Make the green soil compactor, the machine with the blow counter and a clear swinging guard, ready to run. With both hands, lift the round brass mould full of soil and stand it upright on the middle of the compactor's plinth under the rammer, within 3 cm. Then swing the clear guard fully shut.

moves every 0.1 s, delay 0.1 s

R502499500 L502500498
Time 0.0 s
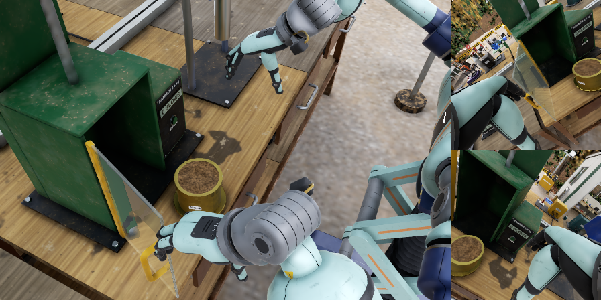C549 R516638419499600500410499545096t515488623i521606624m504606625r487607622e586603475 L493639316500600500590500456096t515512623i521394624m504394625r487393622e558645258

R502496499 L502497499
R501490499e497496499 L502490500e500477499
R501481499e497488499 L503481500e500468499
R502474499e497482499 L503474499e501461498
R503475499e497483499 L503475499e501462498
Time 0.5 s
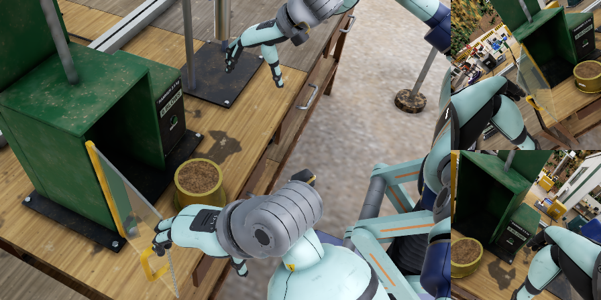C549 R516632419500600500410500545096t515488623i521606624m504606625r487607622e587599475 L493634316500600500589500455096t515512623i521394624m504394625r487393622e558641258

R502477499e497484499 L502477499e500464499
R501481499e497486500 L502481499e500468499
R501488499e496489501 L502488499e501475499
Re496498501
hold
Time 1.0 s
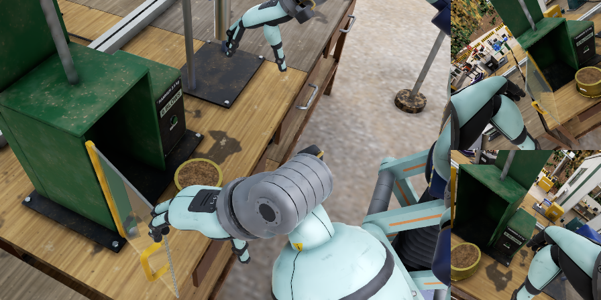C549 R516623419500600500410500545096t515488623i521606624m504606625r487607622e587588475 L493624316500600500589500455096t515512623i521394624m504394625r487393622e558630257

hold
hold
hold
R502498499 Lt500501500i500499500
Lt500506498i500493497m500496498r500499499
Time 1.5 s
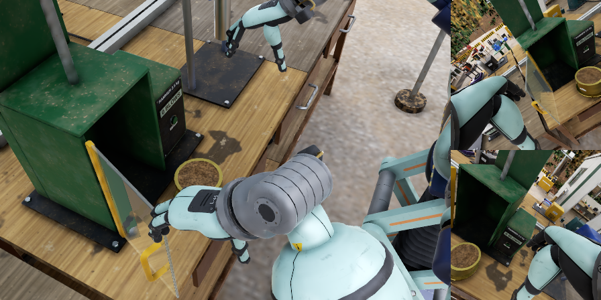C549 R516623419500600500410500545096t515488623i521606624m504606625r487607622e586588475 L493624316500600500589500455096t515512623i521394624m504394625r487393622e558630258

Lt500514493i500485492m500489494r500492496
L502499499t502520487i500480486m500483489r500484490
Lt500518486i500481485m500484488r500482488
Lt497510490r500489491
Lt499504495m500492493r500493494
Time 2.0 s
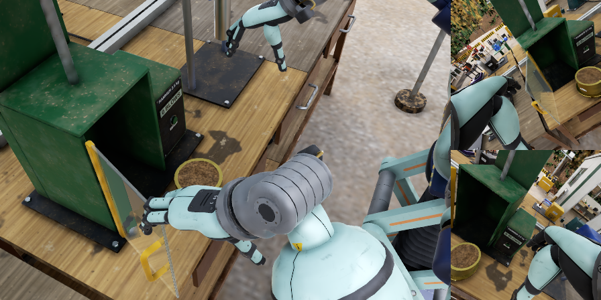C549 R516623419500600500410500545096t515488623i521606624m504606625r487607622e586588475 L493624316500600500589500455096t516532611i521376613m504377615r487378612e558630257

Lr500495495
Lr500496496
Rt504502501i500502499
Rt531521502i501510496m500507499r500502499
Rt555551491i503526485m500518496r499512496
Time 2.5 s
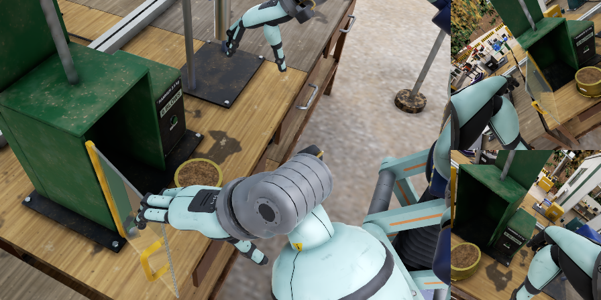C549 R516623419500600500410500545096t518489624i521606624m504607625r487607622e586588475 L493624316500600500589500455096t515536606i521370607m504369608r487370604e558630257

Rt553578471i505533477m500531489r497520491
Rt518587455i504527478m500536480r496532480
Rt488565461i503517483m501523485r496524483
Ri501507492m501511491r498513488
Rt486513493i501503496m500505495r499504495
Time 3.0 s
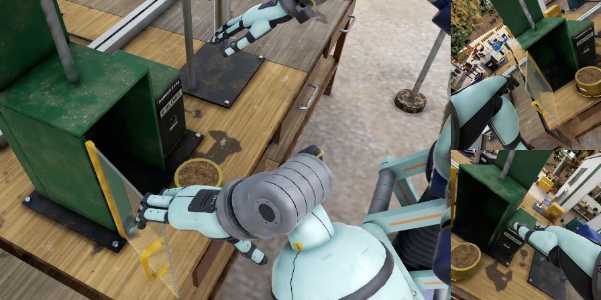C549 R516623419500600500410500545035t567595579i526642599m504648607r483641602e586588475 L493624316500600500589500455096t515536606i521370607m504369608r487369604e558630257

Rt493505498m500504496r500503496
R500501499499500501500t495503500i500501499 L504498503502500500500
R498505500496500501500i500501499r500501499 L508496511506499500500
R495510500492501501500t498502499i500501498 L511495521510498500500
R492515500489501502500i500502497 L513495529514498499500
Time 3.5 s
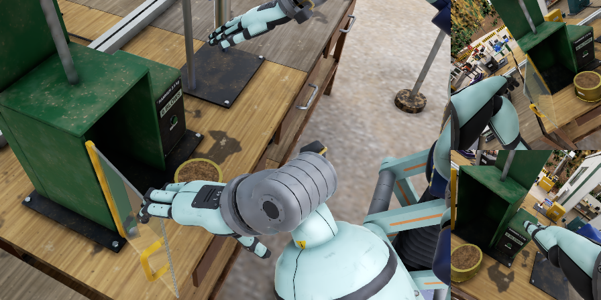C549 R515625419499600496410500545029t556603576i526641600m504653602r483645597e586589476 L494623319500600506590503456096t515536606i521370607m504369608r487369604e558630258

R490519499487501503500i500501498 L512499533516497498500
R489521499485501503500t498501500i500501499 L510505533518495497500
R489522498484502503500t500500499 L508511531519494497500
R490523497485502504500t501500500 L505516528519494496500
R490525496485502504500i500502498 L503521526518493496500
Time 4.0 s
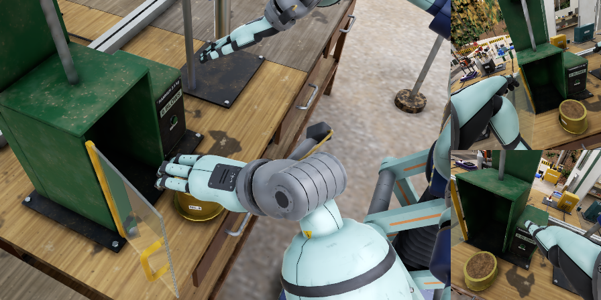C549 R509635418494596471411508546028t556604574i526641601m504653602r483645598e586600482 L498625338501594535594511466096t515536606i521370607m504369608r487369604e557636259

R491525496485502503500t499500500i501503496 L501526523518493495500
R491525496485502503500t501500500 L499529521518492495500
R492526495485503504500t499500500i500501499 L497532520517492495500
R492527494485503504500t500500501i500500499 L496534518516491495500
R493526494485503503500t499500500i500501499 L496536516517491495500
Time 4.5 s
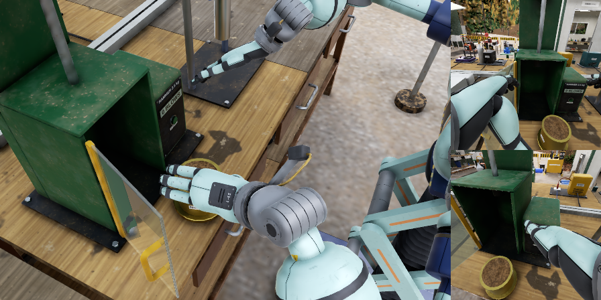C549 R503647415488585449412515546028t556604574i527642599m504653602r483645598e588616488 L497638350502580561598511482096t515536606i521370607m504369608r487369604e561655263

R493526494485503503500i500501498 L495537516517491495500e514536516
R494527494485504503500 L495538515516490495500
R494527493485504504500i500502497 L495538514516489496500
R495528492486505504500i500503497 L496539514516489496500
R495527492486505503500 L496539514516489496500
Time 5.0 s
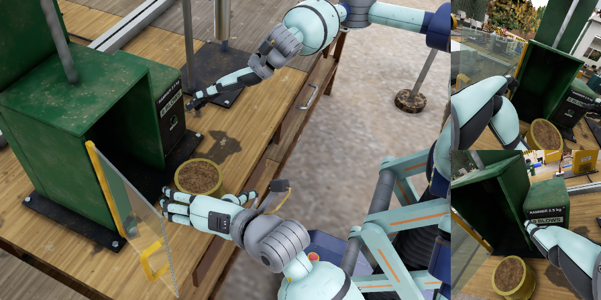C549 R498662411479566428414523546028t555604574i526642599m504653602r483645598e590634491 L492659360494556583600504504096t515536606i521370607m504369608r487369604e573677271

R496526492486505503500 L497537513515489497500
R496526492486506503500i500501498 L498537513515488497500
R497526492486506503500i500500499 L499535514515487498500
R497525492486506503500i500499500 L501534515515487498500
R498524492486507503500 L502531516515487499500
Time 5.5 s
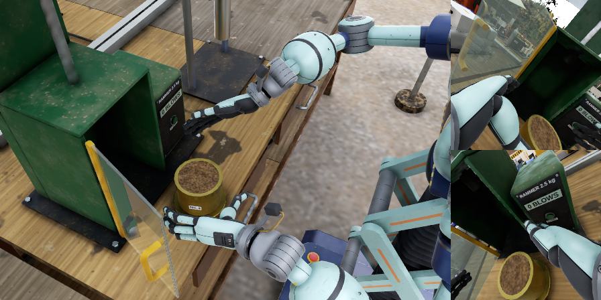C549 R495674407470547417417531547030t555604574i527644596m504653602r483645598e594652488 L490676367480534592597496523096t515536606i521370607m504369608r487369604e590697290

R498522492486507503500 L503528515514487499500e528522554
R499521492488507502500 L505525514513488499500e524515547
R499517493490506502500 L505520512511490500500e518509538
R500512494492505502500 L505513510508492500500e511506531
R501508497495503501500 L504508506505495500500e504504522
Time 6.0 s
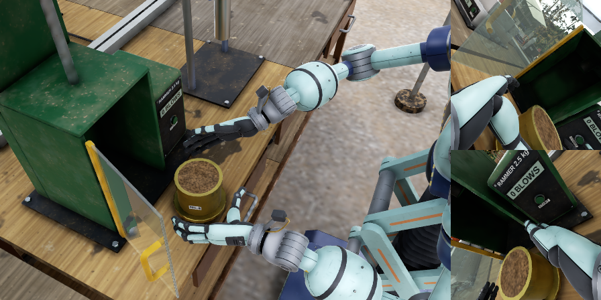C549 R493684404458526413421538549029t555604574i526643597m504653602r483645598e600670481 L490690375460512591590487541096t515536606i521370607m504369608r487369604e608706313

R501503498 Le497502513
L501501500501499500500
hold
L501499499
hold
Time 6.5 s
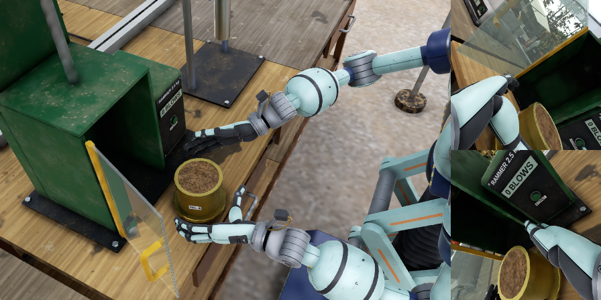C549 R492687403456521413422540549029t555604574i526643597m504653602r483645598e602674478 L491692377456508589588485545096t515536606i521370607m504369608r487369604e611707319

hold
R503498497 L502498498
hold
hold
R502499499
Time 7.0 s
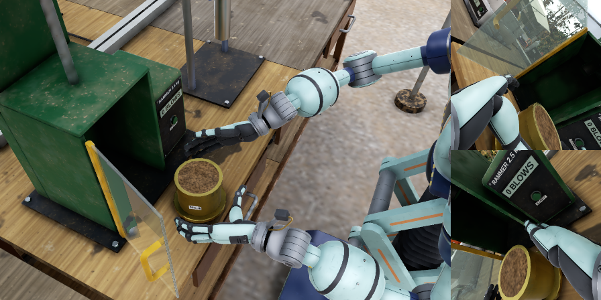C549 R493686403456521413422540549029t555604574i526643597m504653602r483645598e602674478 L491692377456508589588485545096t515536606i521370607m504369608r487369604e611707318

hold
Li500502501m500501501r500500501
R502502497 L498502506t500496504i500505504m500504504r500504504e486502505
R502506495 L495507515t500496505i500505505m500505505r500505505e481503508
R502508493 L491509522t500496504i500504504m500505504r500505504e478504518
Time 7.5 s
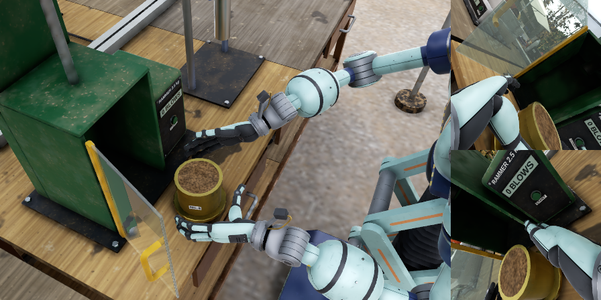C549 R493687402456521413422540549029t555604574i526643597m504653602r483645598e602674478 L490692379456508589588485545096t515534609i521373610m504372610r487372607e611707318

R501507493 L489507526t500497503i500506504m500506504r500505504e478504527
R501504493 L490504524t500497502i500507505m500505504r500505504
R502502492 L493502518t500497502m500505504r500505504
R502500491 L496500511t500497502i500504504m500505504r500505504
R501500490 L498499506t500497502i500505504m500505504r500505504
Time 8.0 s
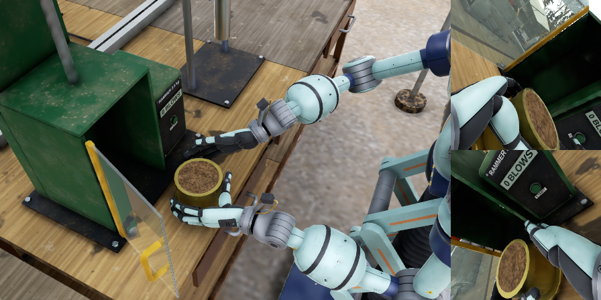C549 R493690399456521413422540549029t555604574i526643597m504653602r483645598e602677475 L485696390456508589588485545096t515529613i521382616m504380617r487379613e605708327

R501500492 L499499503t500497502i500507504m500505504r500505504
R502499494 Lt500496502i500509504m500506503r500506504
R502499495 Lt500496502i500507504m500506503r500507504
R502499495 Lt500496503m500506503r500507503
R501499494 Lt500496503i500505503m500505503r500507503
